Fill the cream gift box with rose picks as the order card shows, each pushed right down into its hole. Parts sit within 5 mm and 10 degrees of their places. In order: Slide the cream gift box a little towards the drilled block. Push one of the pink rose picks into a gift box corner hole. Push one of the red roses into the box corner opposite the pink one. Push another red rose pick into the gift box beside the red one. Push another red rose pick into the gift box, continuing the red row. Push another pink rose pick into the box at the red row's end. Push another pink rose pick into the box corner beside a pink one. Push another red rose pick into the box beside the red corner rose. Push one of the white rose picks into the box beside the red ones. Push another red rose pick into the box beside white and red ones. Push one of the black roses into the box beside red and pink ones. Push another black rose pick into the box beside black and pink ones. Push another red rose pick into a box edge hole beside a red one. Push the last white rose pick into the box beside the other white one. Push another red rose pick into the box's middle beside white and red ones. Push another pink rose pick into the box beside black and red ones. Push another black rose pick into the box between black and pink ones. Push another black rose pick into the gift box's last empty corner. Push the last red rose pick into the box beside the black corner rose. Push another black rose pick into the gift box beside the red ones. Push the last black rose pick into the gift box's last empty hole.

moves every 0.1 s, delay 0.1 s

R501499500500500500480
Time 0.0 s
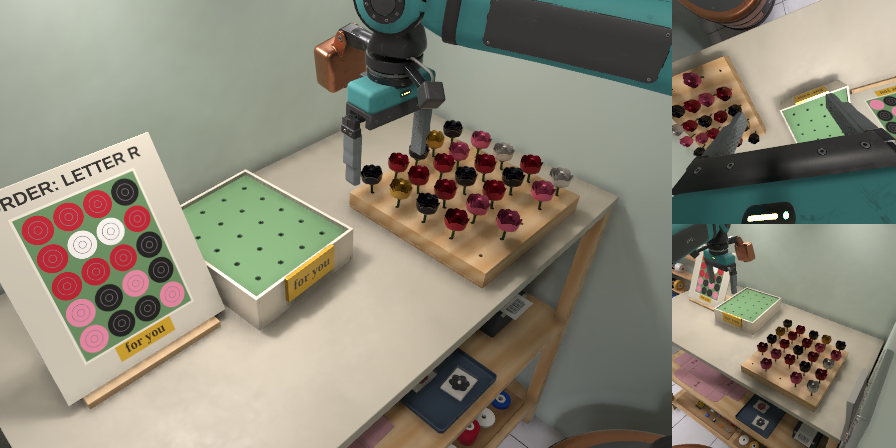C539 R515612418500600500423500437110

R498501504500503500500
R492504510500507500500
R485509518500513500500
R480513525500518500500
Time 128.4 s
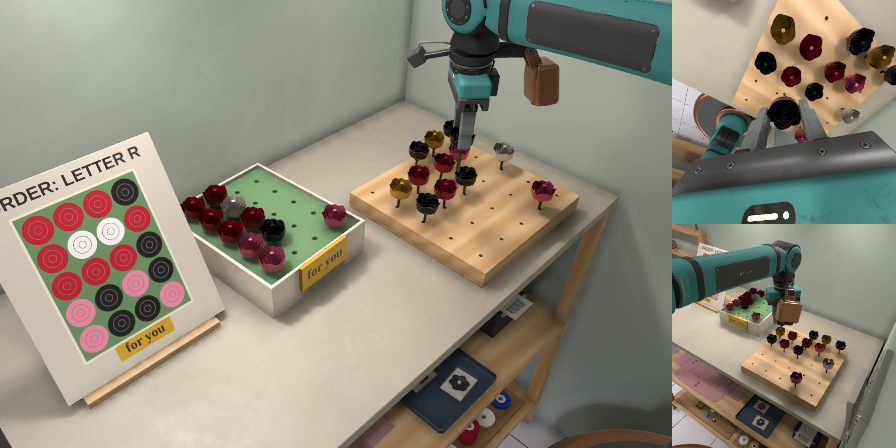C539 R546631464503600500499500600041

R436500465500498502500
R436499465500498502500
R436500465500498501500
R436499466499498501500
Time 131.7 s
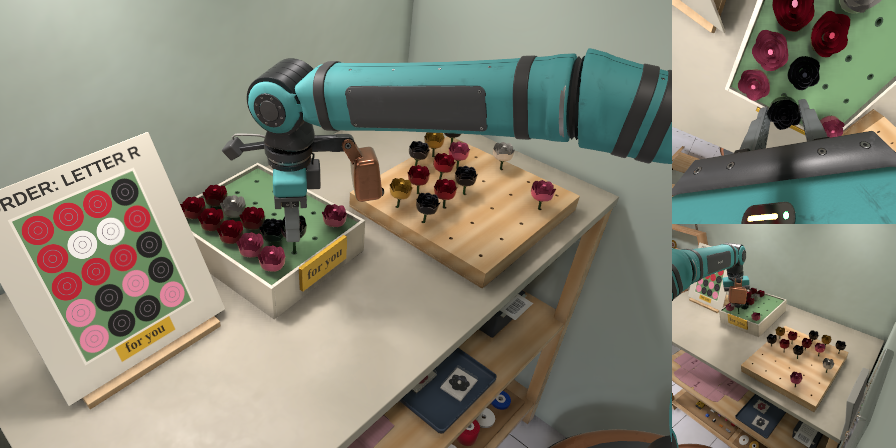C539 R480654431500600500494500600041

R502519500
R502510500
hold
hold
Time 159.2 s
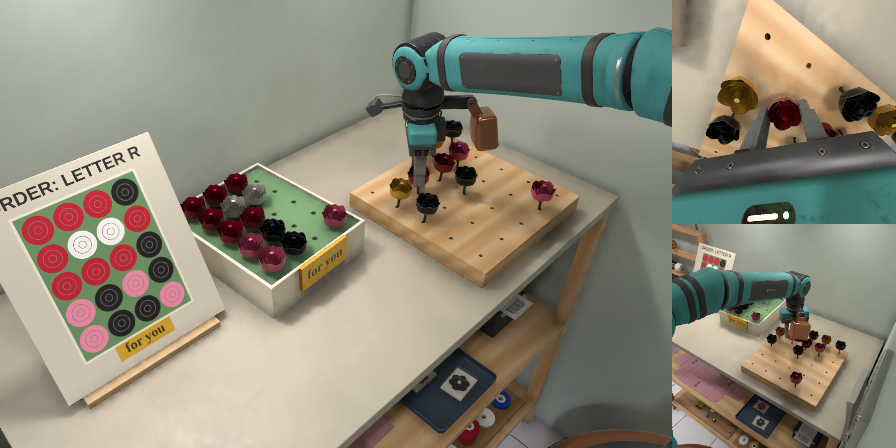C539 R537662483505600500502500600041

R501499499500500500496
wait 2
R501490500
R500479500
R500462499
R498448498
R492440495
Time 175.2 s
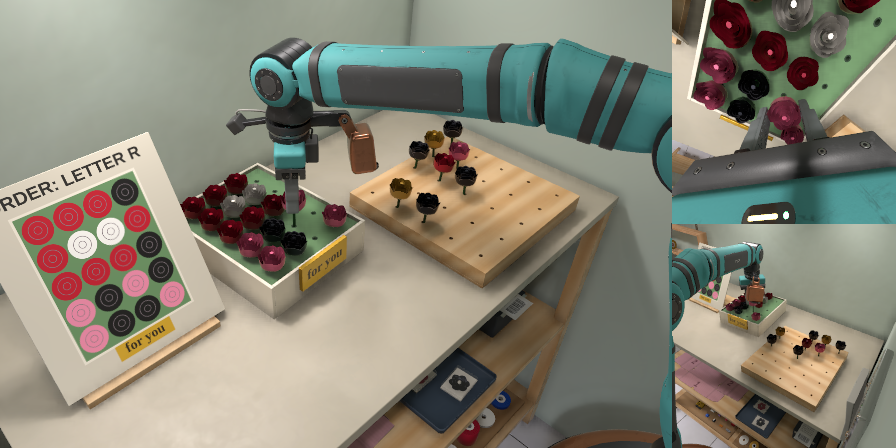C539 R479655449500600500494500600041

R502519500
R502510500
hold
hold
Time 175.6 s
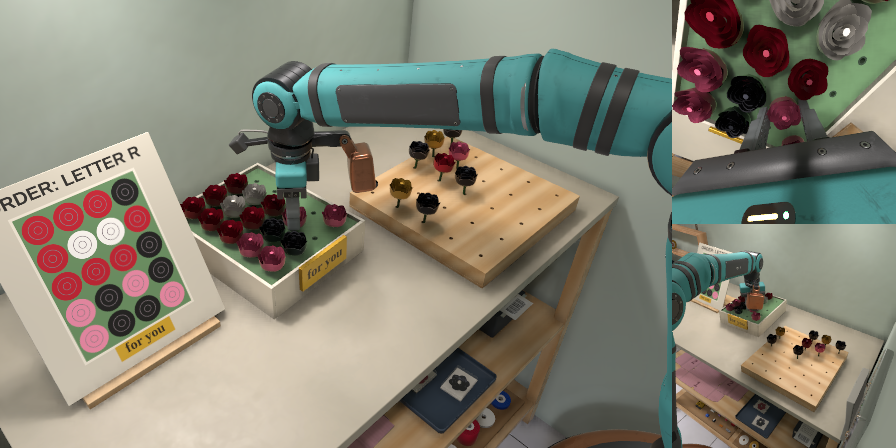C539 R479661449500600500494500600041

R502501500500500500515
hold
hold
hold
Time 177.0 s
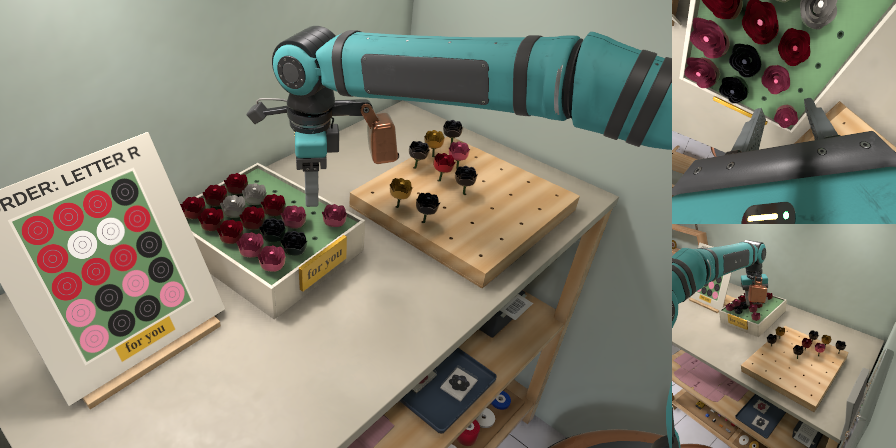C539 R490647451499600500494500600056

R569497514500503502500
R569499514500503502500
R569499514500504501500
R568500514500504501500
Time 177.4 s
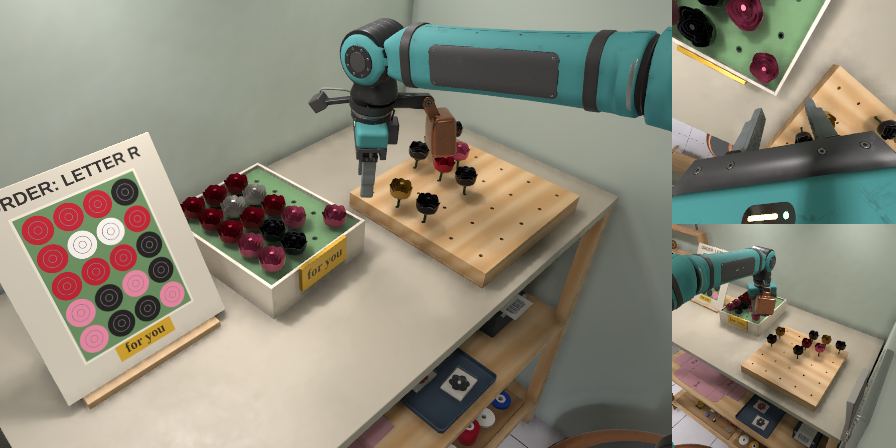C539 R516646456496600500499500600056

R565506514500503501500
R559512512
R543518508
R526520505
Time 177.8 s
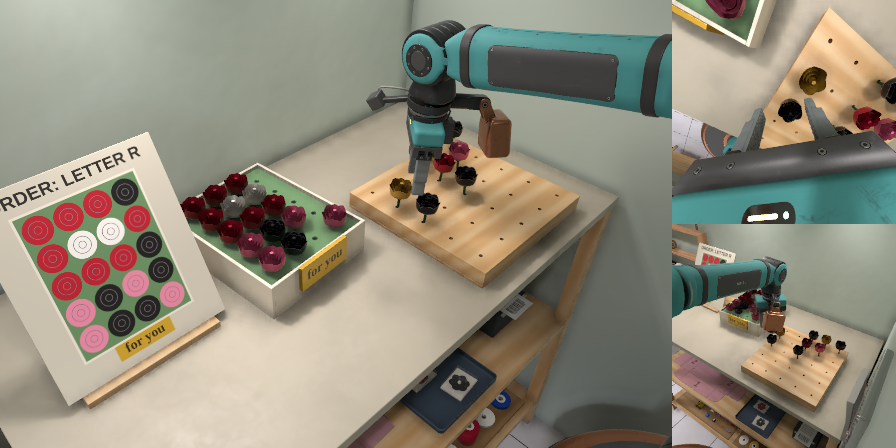C539 R534649460495600500501500600056

R511516502
hold
hold
R501499499
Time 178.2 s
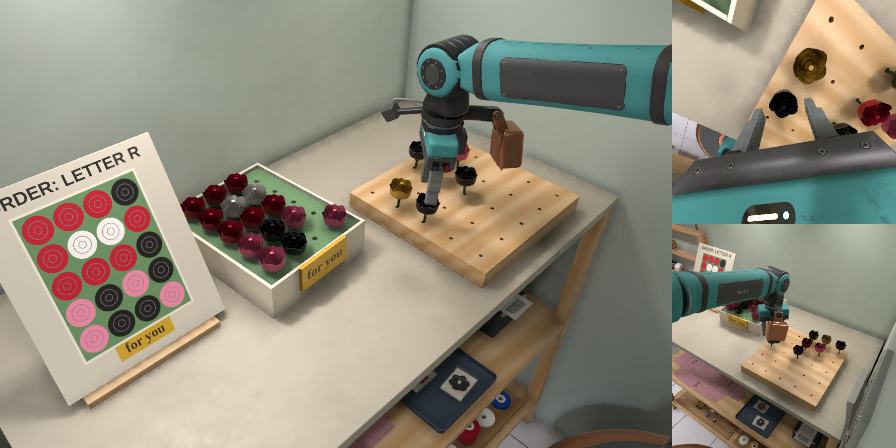C539 R539654461495600500501500600056

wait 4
R500499499
hold
hold
R501504499
R501509498500501501500
R501516498
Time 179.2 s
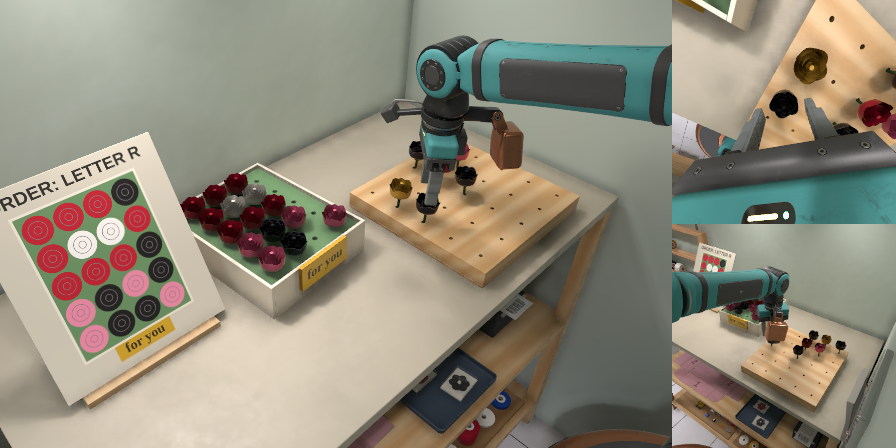C539 R539656460495600500501500600056

R501520499
R501517500
R501511500
hold
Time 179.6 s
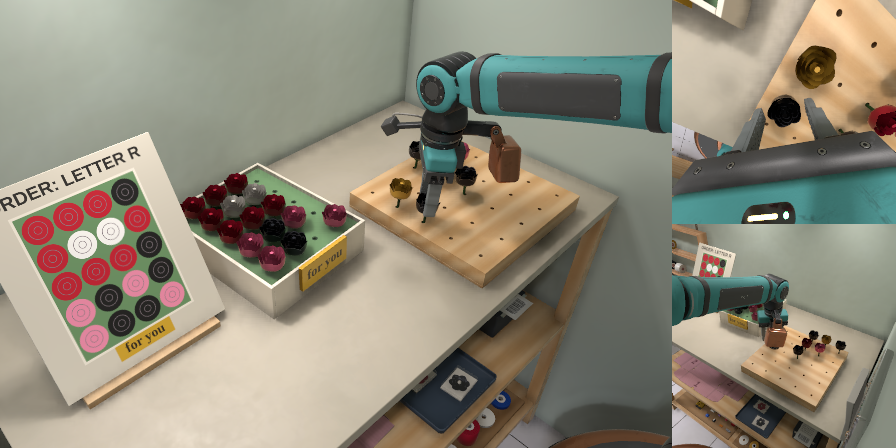C539 R539662460495600500502500600056

hold
hold
R500499499500500500482
hold
hold
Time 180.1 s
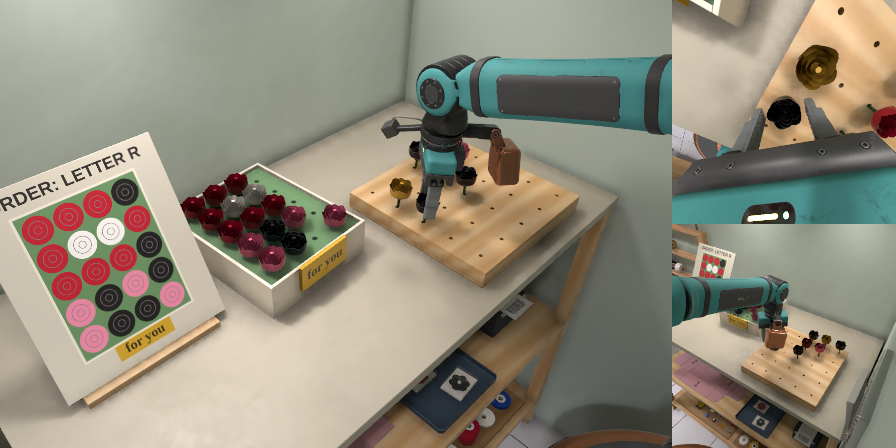C539 R539662460495600500502500600041

hold
hold
R501499500500500500496
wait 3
R501489499
R501478499
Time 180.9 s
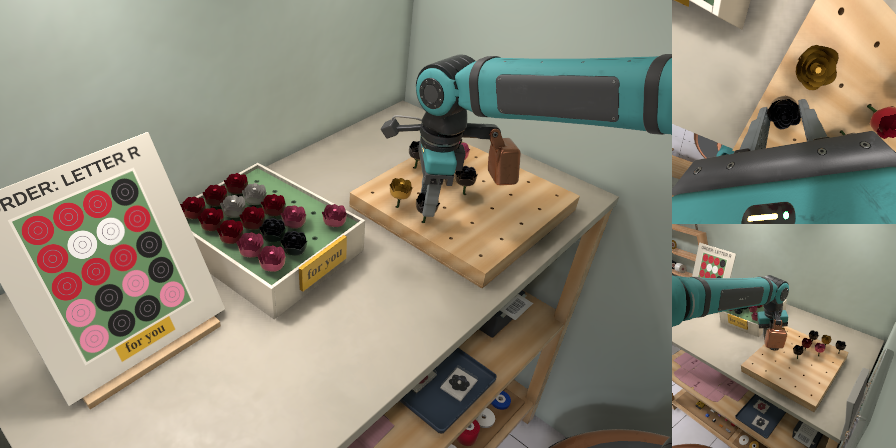C539 R539662460495600500502500600041

R500459499
R497445498
R489436495500499500500
R478438490500498500500
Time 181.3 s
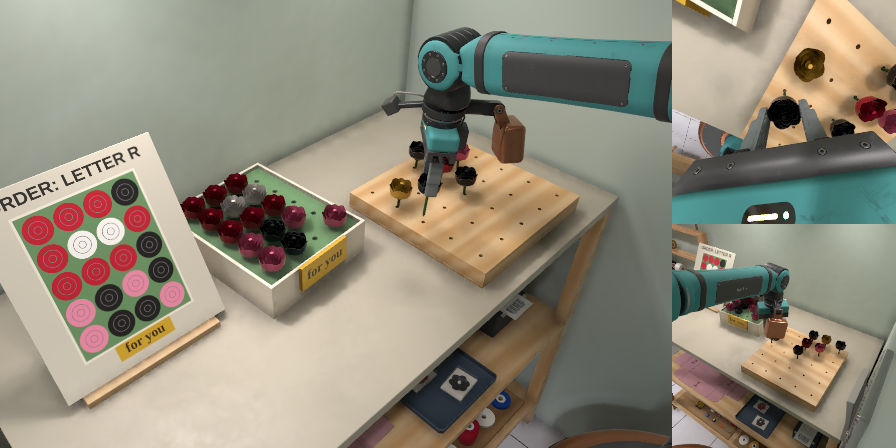C539 R538648460495600500502500600041

R462451483500497499500
R449466478500497498500
R439481474500497498500
R435491472500496498500
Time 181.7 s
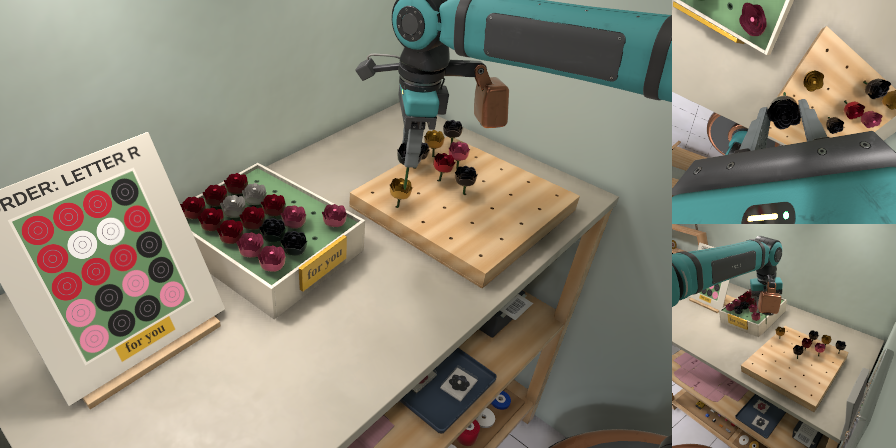C539 R523632454497600500499500600041

R434497471500496498500
R435500472500496499500
R438505473499497499500
R444511476
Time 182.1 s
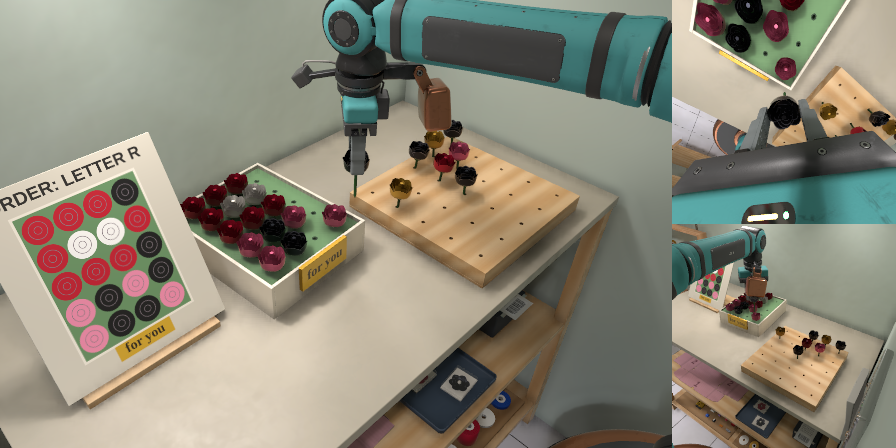C539 R503631446500600501495499600041

R459517482
R475520489
R490515495
R498508498
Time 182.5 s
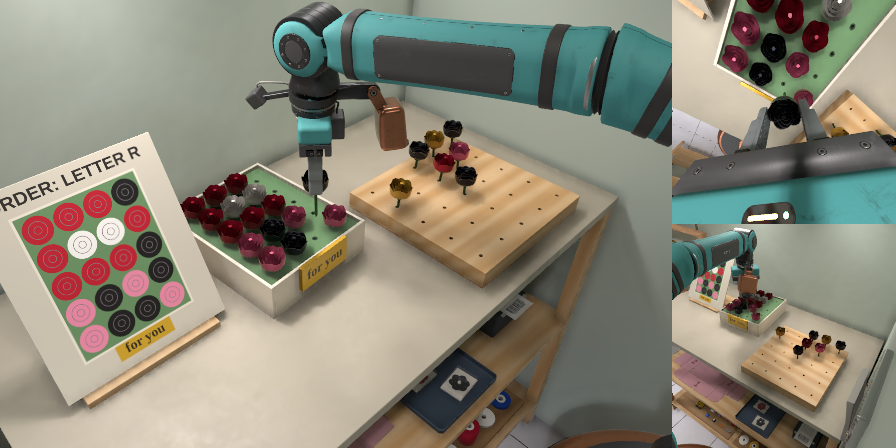C539 R489638441500600500494500600041

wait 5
R502498500
hold
R502498501
hold
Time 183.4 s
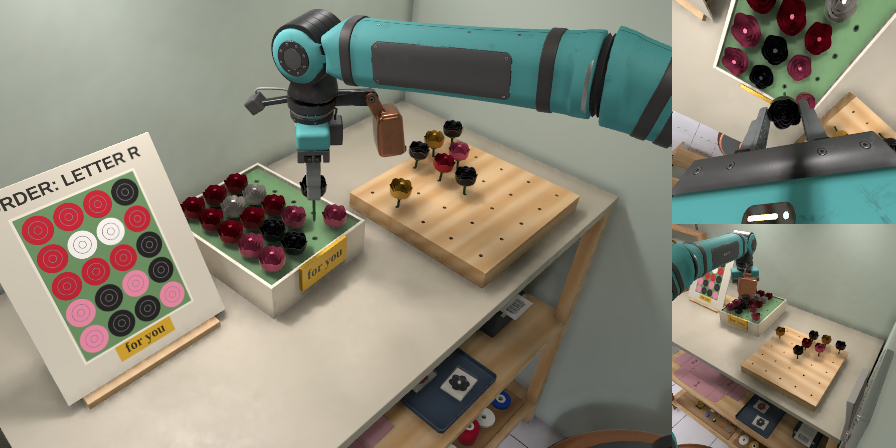C539 R489639441500600500494500600041

hold
hold
R502506499
R502513499
R502521499
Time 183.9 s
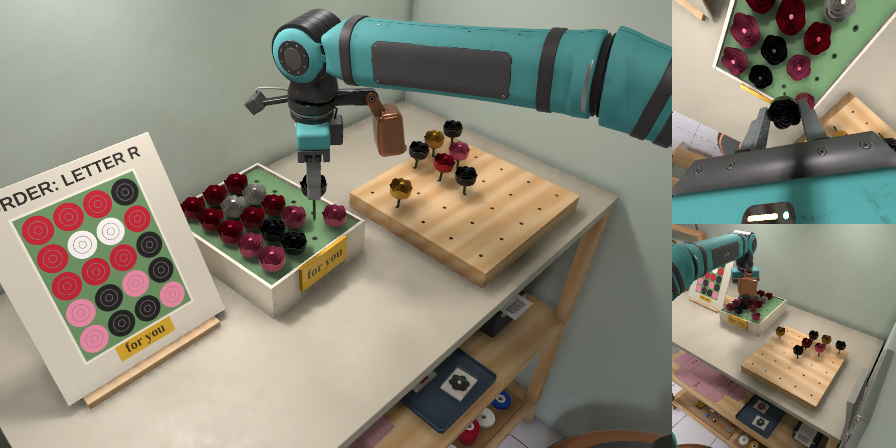C539 R489639441500600500494500600041

R502525500
R502529500
R502532500
R501533500
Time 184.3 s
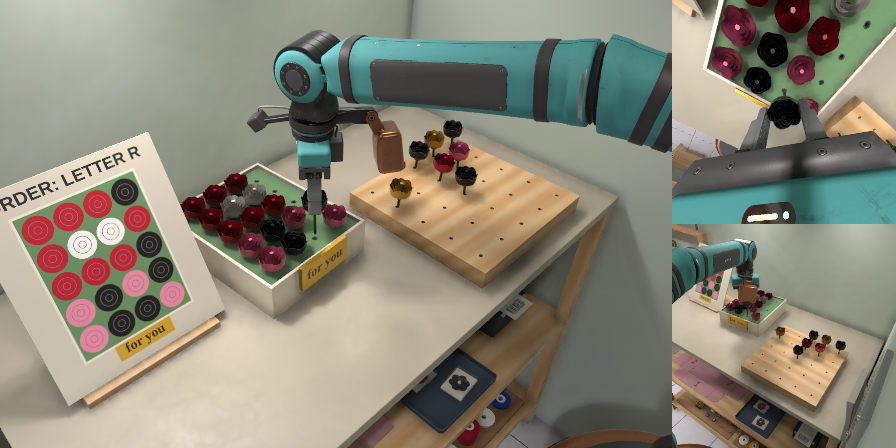C539 R489649441500600500494500600041

R501532501
R500525501
R501519500
R501510500
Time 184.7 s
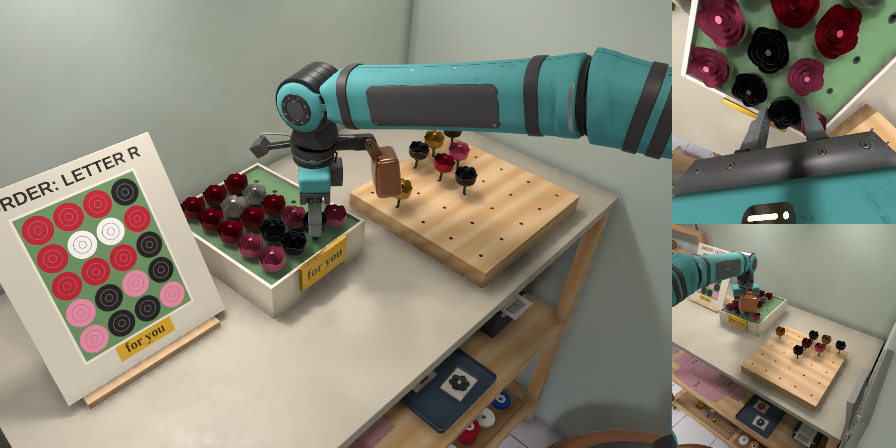C539 R489659441500600499494501600041

R501504500501500500500
hold
hold
hold
R501501500500500500516
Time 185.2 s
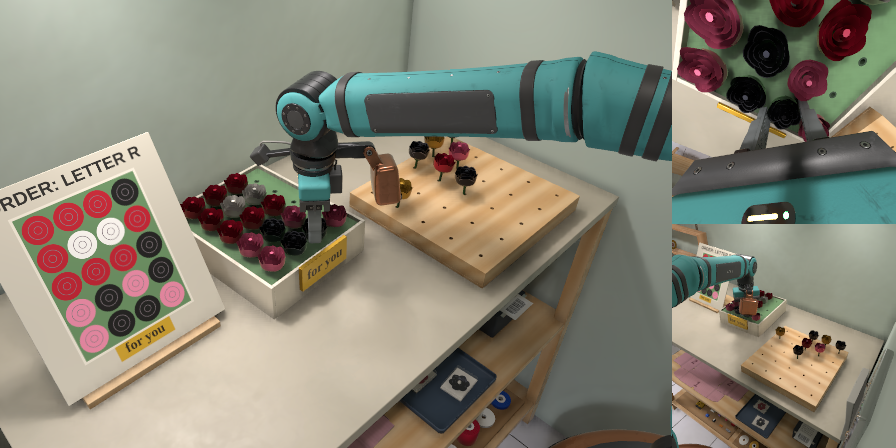C539 R489661441500600500494500600041

hold
hold
hold
hold
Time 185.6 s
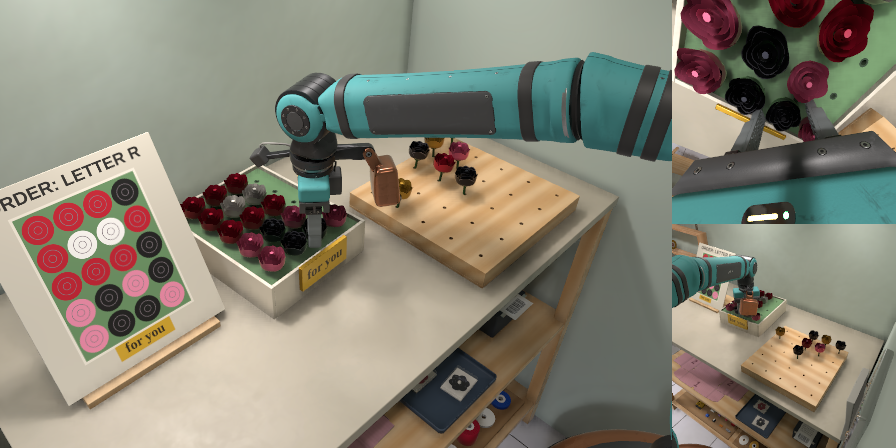C539 R489662441500600500494500600057

R502498500
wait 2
R501490500
R501480500
R503468502
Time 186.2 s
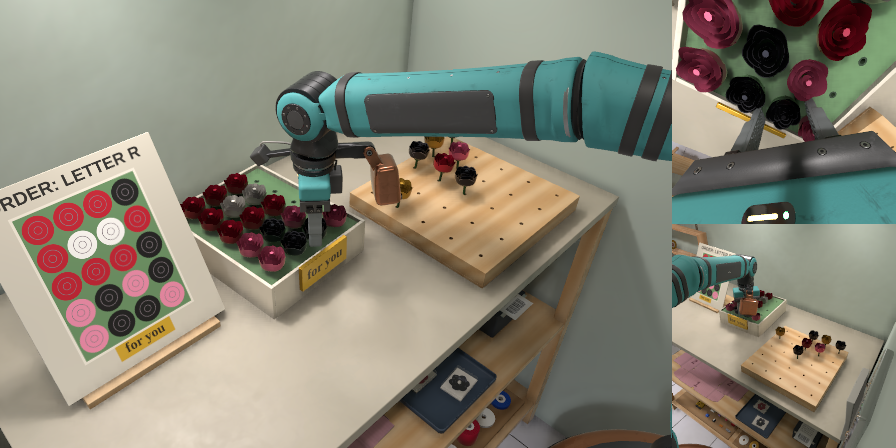C539 R489660441500600500494500600057

R507462507
R517465520
R527472533
R536483544
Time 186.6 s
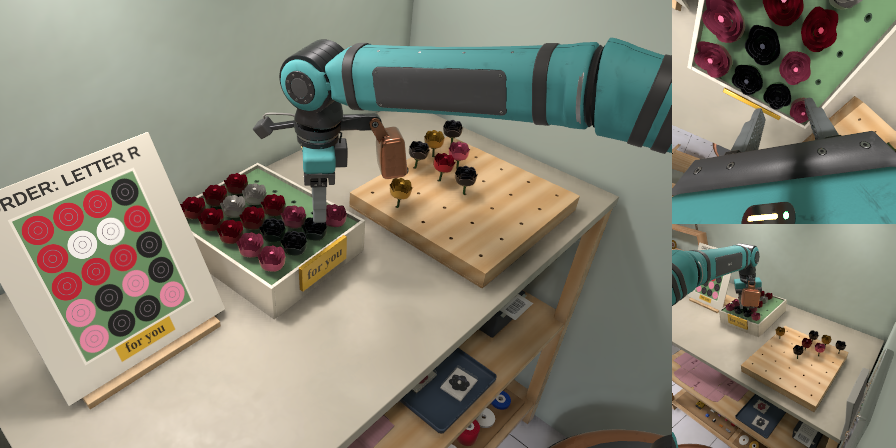C539 R493648446500600500494500600057

R541491549500501499500
R543496551
R543499552501502499500
R543499552501502499500
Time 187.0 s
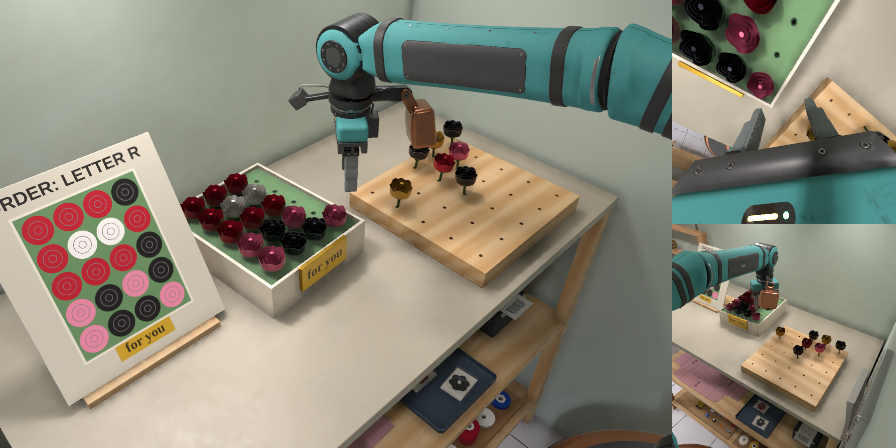C539 R507646463501600499495501600057

R543499552501502499500
R543499552501502498500
R543499552
R543500552501502498500
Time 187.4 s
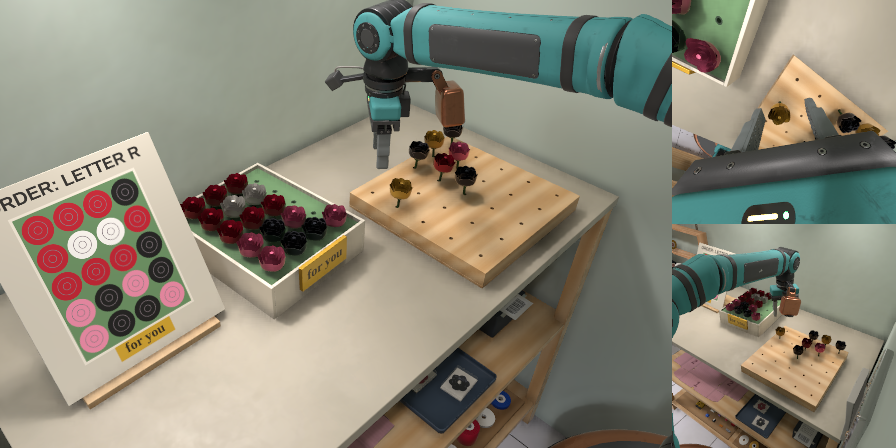C539 R520646478502600500497500600057

R543500552500502498500
R543500552500502498500
R543500552500502499500
R543499551501502499500
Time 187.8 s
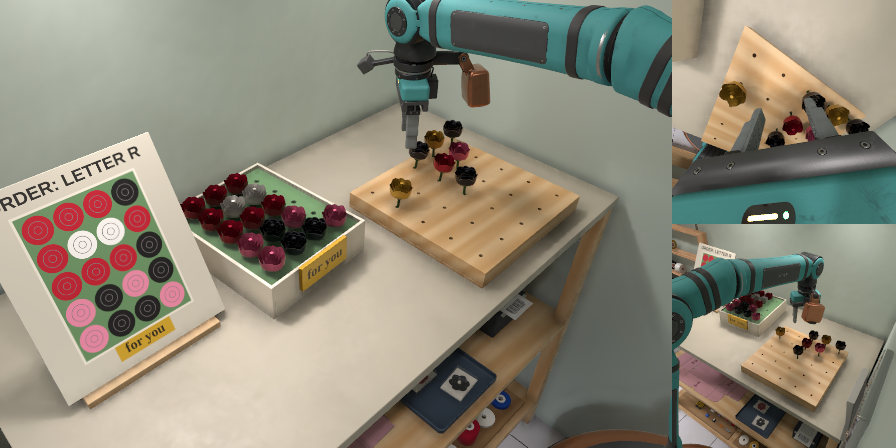C539 R536646498503600499499501600057

R543499551501502499500
R542499551501502498500
R542501551
R539506548
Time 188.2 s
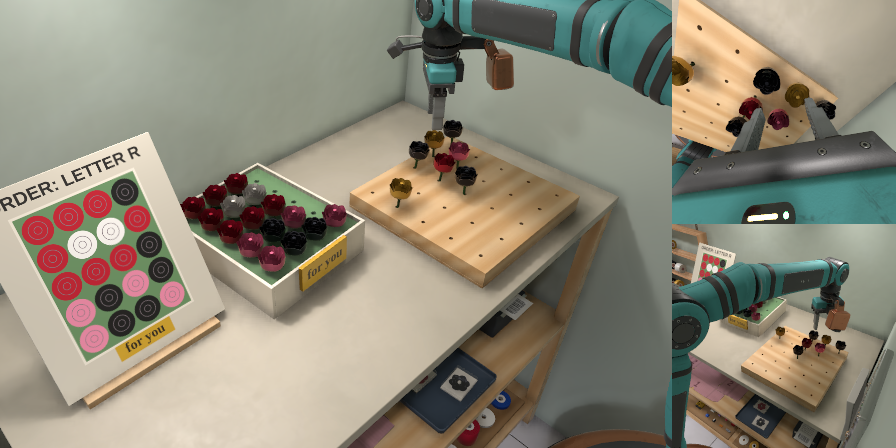C539 R551647516504600499501501600057

R535513543
R525518530
R515520517
R506514506
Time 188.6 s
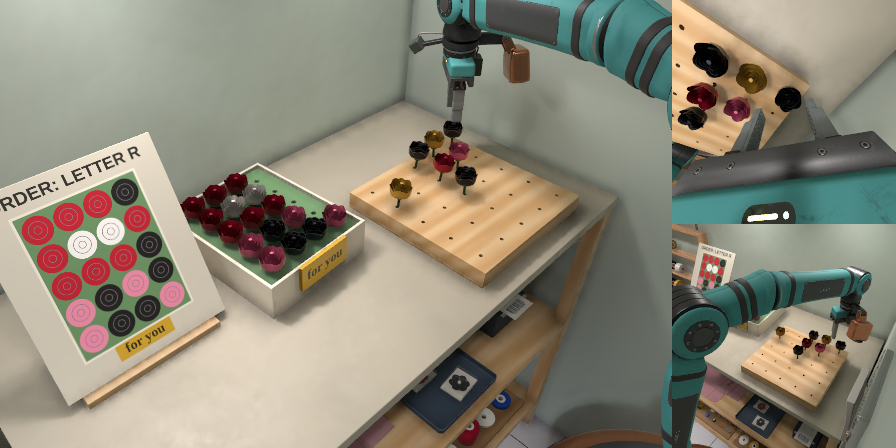C539 R560651527505600499501501600057

hold
hold
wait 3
R499499498
hold
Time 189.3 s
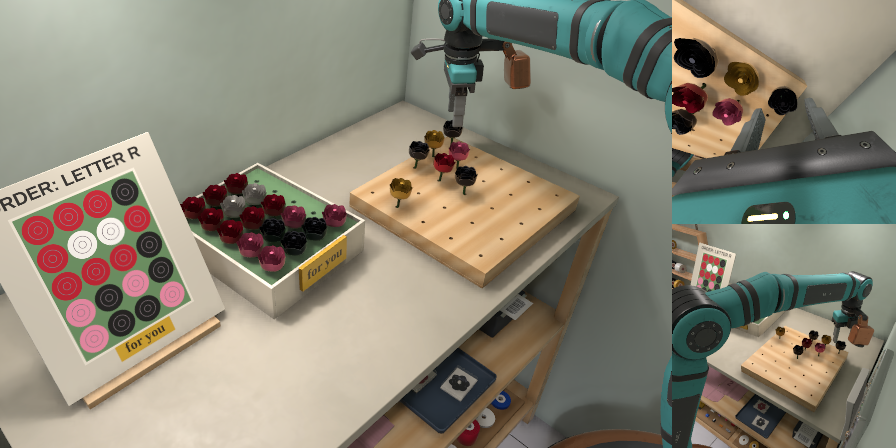C539 R561654528505600500501500600057

hold
R499498498
hold
hold
hold
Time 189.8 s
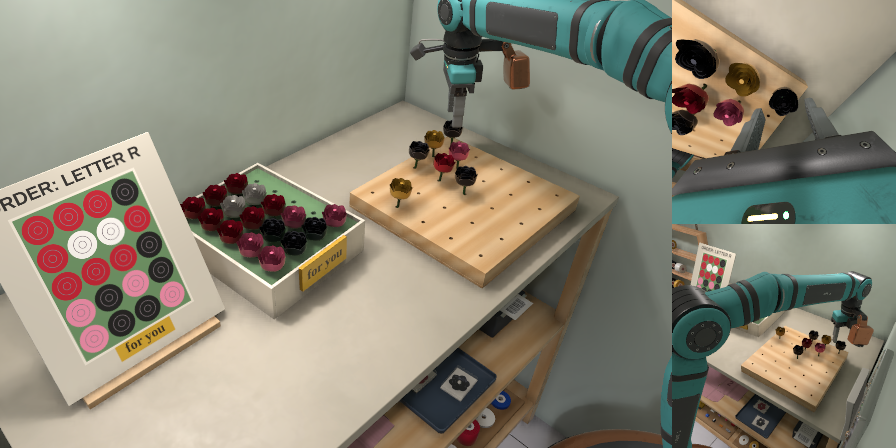C539 R561654528505600500501500600057

R500504499
R500509499
R499516499
R499519499
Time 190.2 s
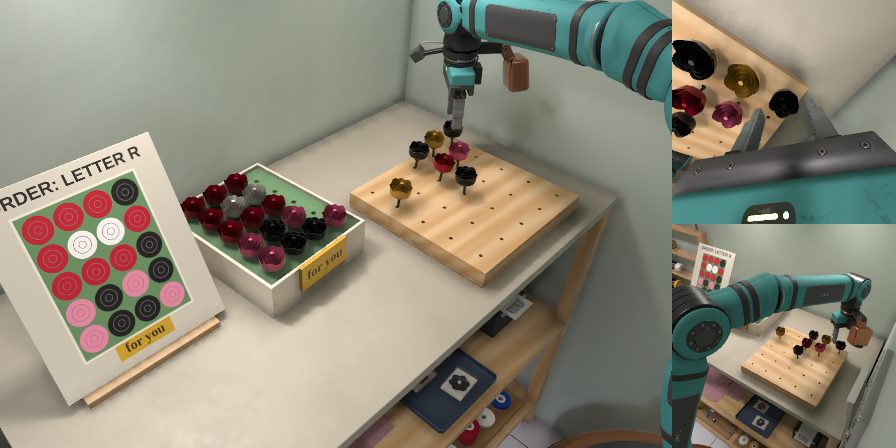C539 R561657528505600500501500600057

R500517498
R500511499
hold
hold
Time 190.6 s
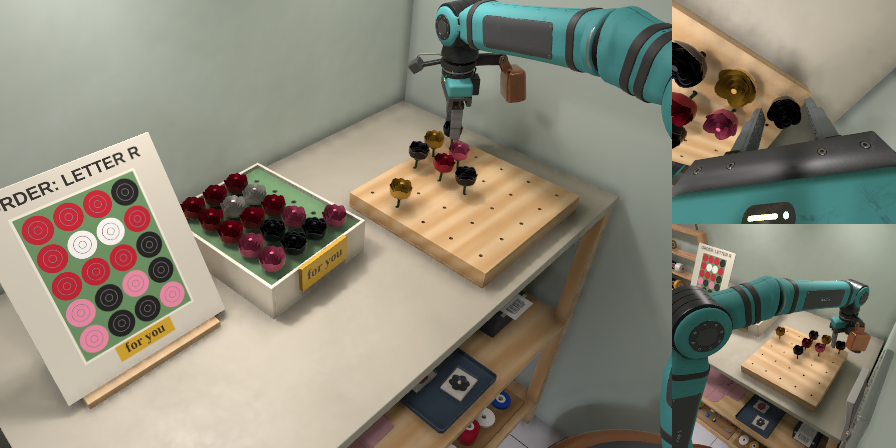C539 R561662528505600500501500600057

hold
R500499498500500500481
hold
hold
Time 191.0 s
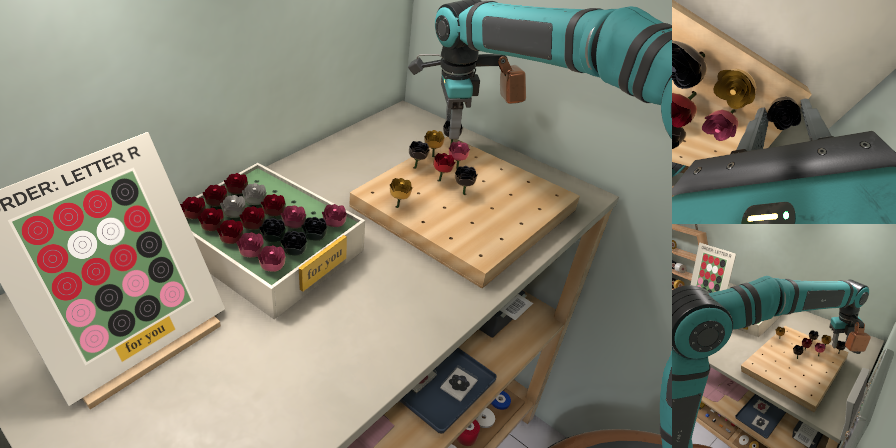C539 R561662528505600500501500600041

hold
hold
R500498499500500500496
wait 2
R500490499
R500478499
R500460498
R498446497
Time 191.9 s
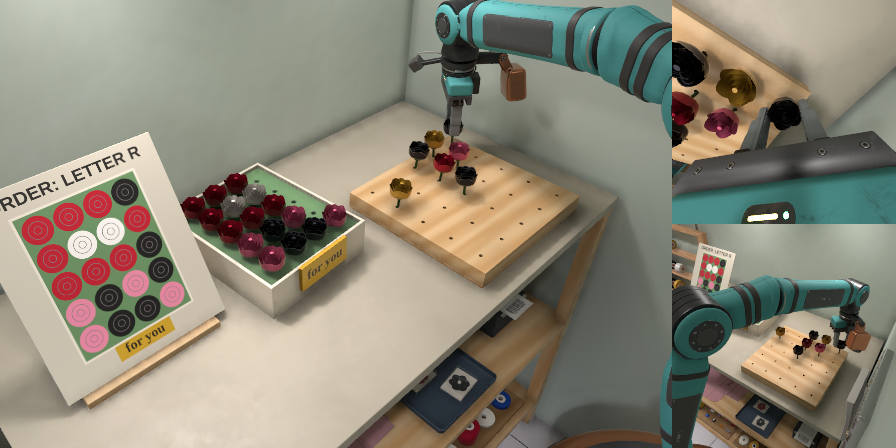C539 R561658528505600500501500600041

R490438494
R480438490
R465450483
R453464477500499501500
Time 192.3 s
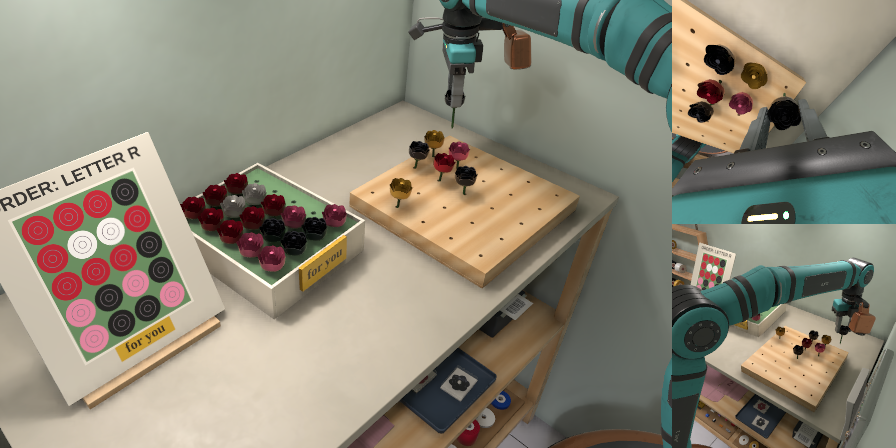C539 R557638526505600500501500600041

R443480472
R438490470
R437496470500498501500
R437498470500498502500
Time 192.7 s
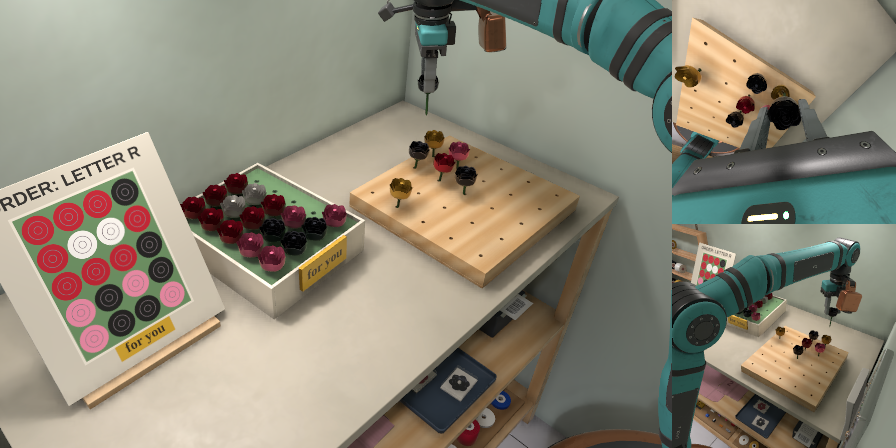C539 R538632518505600500500500600041

R437499470500498502500
R437498469500498502500
R437498469500498502500
R437499470499498502500
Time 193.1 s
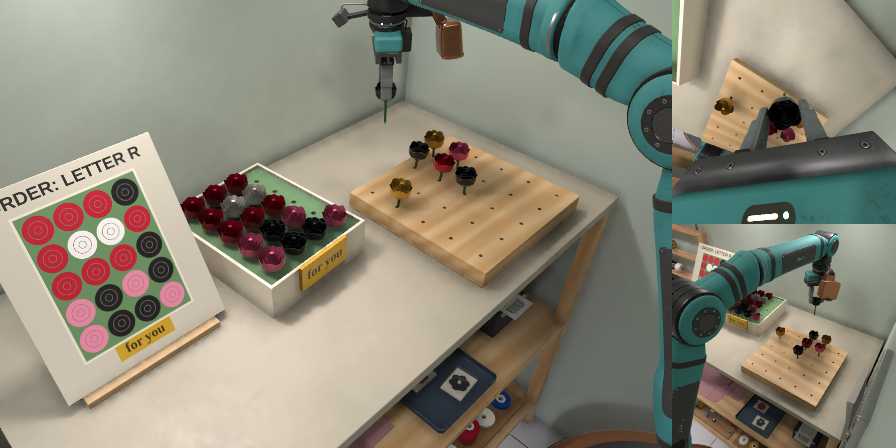C539 R519631509504600501498500600041

R437498470499498502500
R437499470500498502500
R437499470500498502500
R438498470
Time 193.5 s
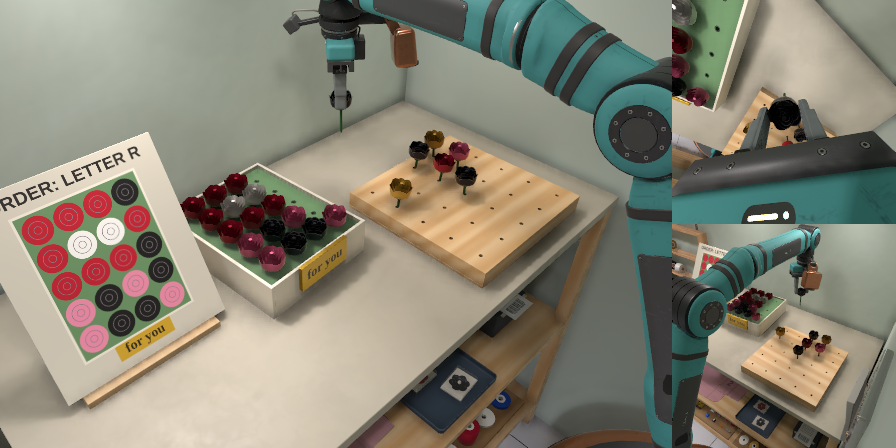C539 R497631500502600500496500600041

R438498470
R439499471500499501500
R442505472
R448511475
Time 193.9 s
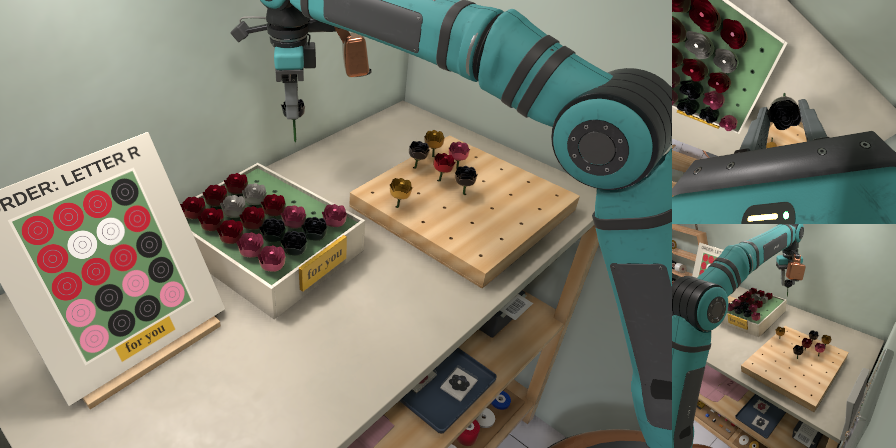C539 R472631489501600501494500600041

R463518481
R478520489
R492514495
hold
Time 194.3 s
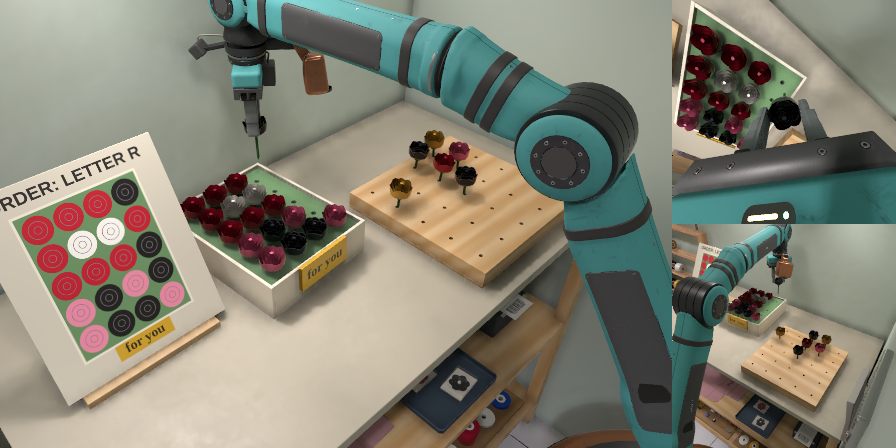C539 R460637483501600501494500600041

hold
R501499500
hold
hold
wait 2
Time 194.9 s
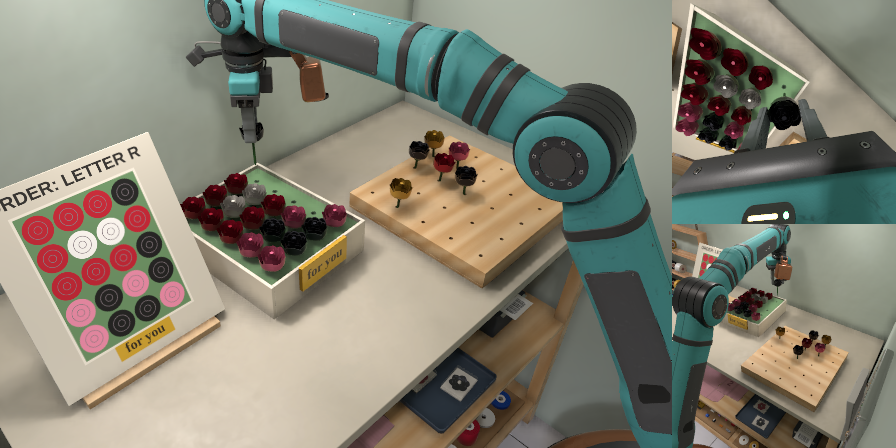C539 R459639483500600500494500600041

R503498501
R504498501
hold
hold
hold
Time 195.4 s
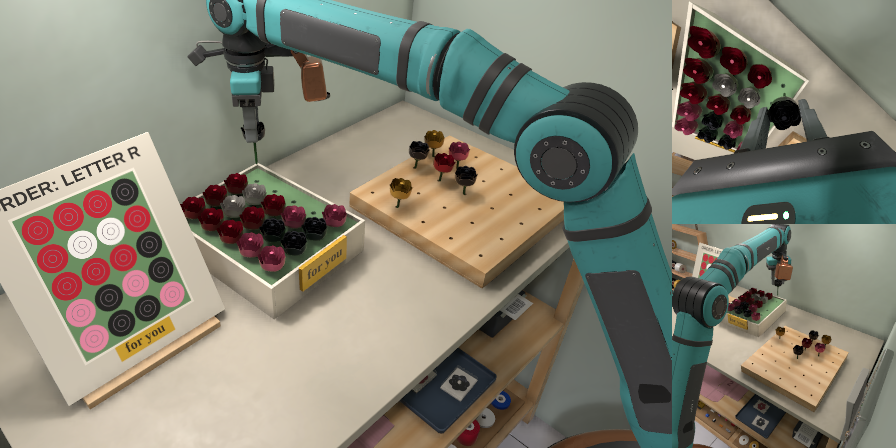C539 R460639483500600500494500600041

R501506499
R501514499
R502522498
R502526499
R502529499
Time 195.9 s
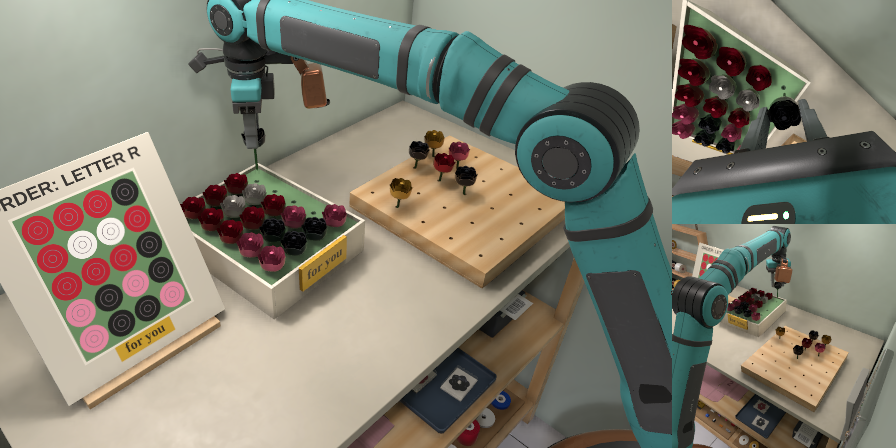C539 R460644483501600500494500600041

R501531500
R501532500
R501540501499500500500
R500542503
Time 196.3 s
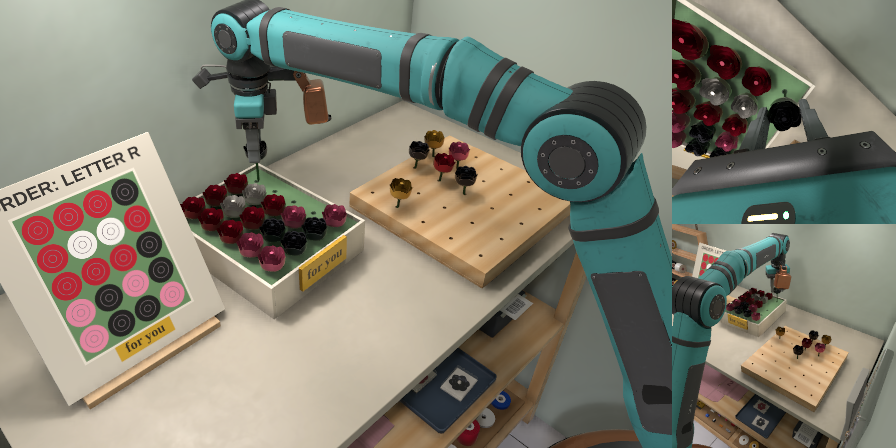C539 R460649482500600501494499600042

R500535503
R501523501500500500506
R501517500500500500505
hold
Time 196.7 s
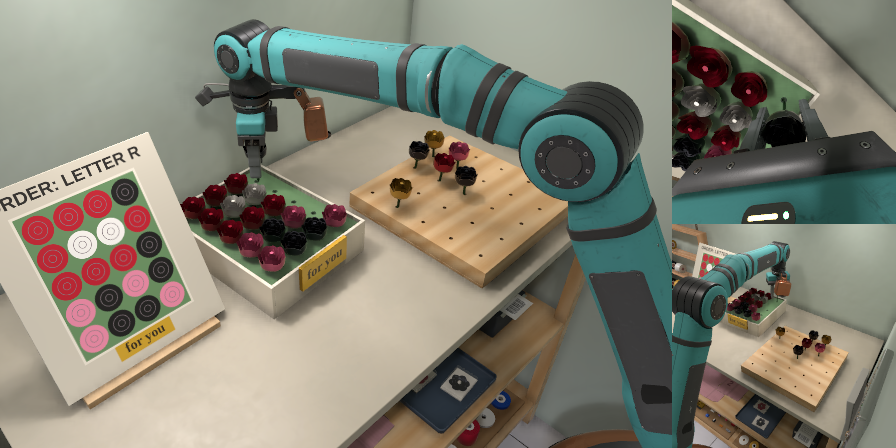C539 R460659483500600500494500600042

hold
hold
hold
hold
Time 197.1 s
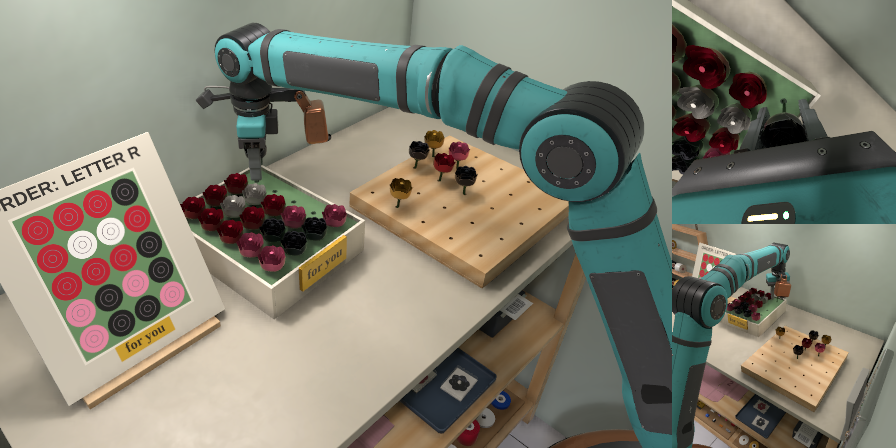C539 R460659483499600500494500600041

hold
R501501500
R501491500
R504477500
R510464500
R524462500
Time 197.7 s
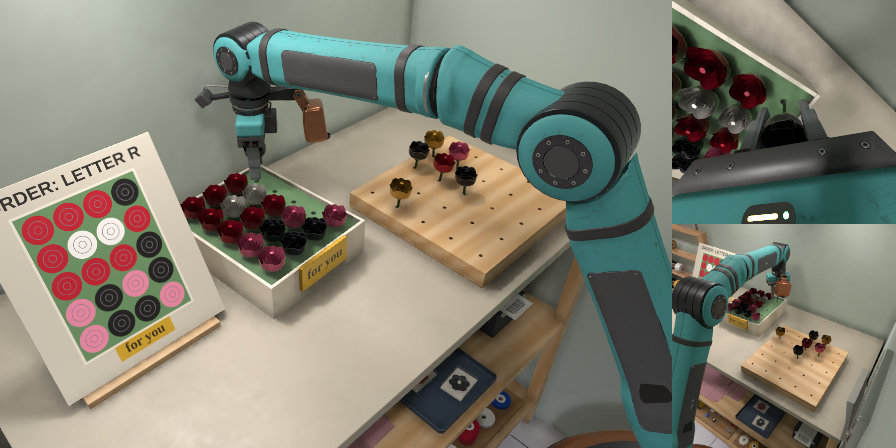C539 R460658483500600500494500600041

R538473500
R549487501
R554494501
R556499501
